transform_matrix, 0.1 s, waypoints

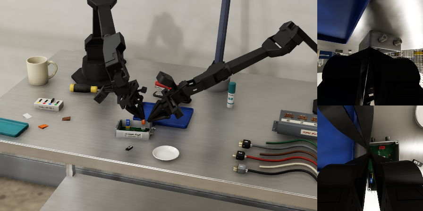R 410 -176 902, -8 42 -90, 99 16 -1, 3. L 399 -149 892, 40 -71 -58, 87 50 -1, 0. Camera 1862 298 1742, -85 -24 -46, -28 96 2
right matrix: -0.143 0.987 -0.077 0.410 0.893 0.162 0.420 -0.176 0.427 -0.009 -0.904 0.902; gripper: 0.003
left matrix: -0.296 0.868 0.398 0.399 0.494 0.496 -0.714 -0.149 -0.817 -0.015 -0.576 0.892; gripper: 0.000

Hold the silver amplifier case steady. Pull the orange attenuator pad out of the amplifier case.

right matrix: -0.142 0.987 -0.080 0.413 0.893 0.163 0.419 -0.179 0.426 -0.012 -0.905 0.916; gripper: 0.001
left matrix: -0.307 0.868 0.390 0.399 0.497 0.496 -0.712 -0.149 -0.811 -0.024 -0.584 0.892
